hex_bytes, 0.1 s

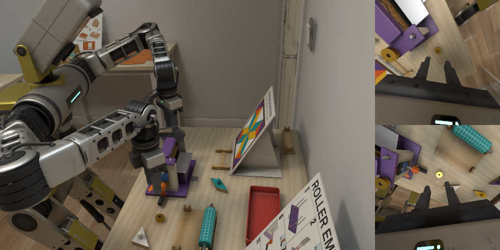R -134 531 643, 1 100 0, 48 0 -88, 36. L -102 544 965, 0 100 0, -53 0 85, 36. Base. Camera 1456, -4 49 87, 100 8 0

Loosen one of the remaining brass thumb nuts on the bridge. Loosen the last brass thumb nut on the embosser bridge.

81275A768800801A8DACD7F379E7458097FFA8FACB800800800
